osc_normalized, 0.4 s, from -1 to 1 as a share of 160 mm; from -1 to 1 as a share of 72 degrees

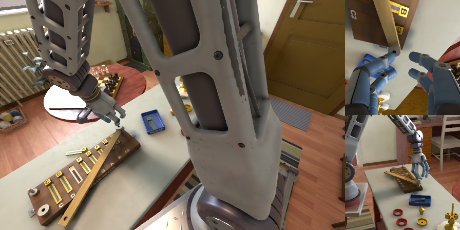R 772 133 99, 17 -24 -96, 82 57 0, 24, tips 18 -20 147, 18 20 147, -18 19 147, -18 -20 147. Base. Camera 312 147 514, 60 -37 -71, -53 -85 0

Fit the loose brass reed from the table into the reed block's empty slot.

[0.009, 0.614, -0.022, 0.045, 0.033, 0.324, 0.61, 0.000, 0.000, 0.000, 0.000, 0.000, 0.000, 0.000, 0.000, 0.000, 0.000, 0.000, 0.000, 0.000, 0.000, 0.000]
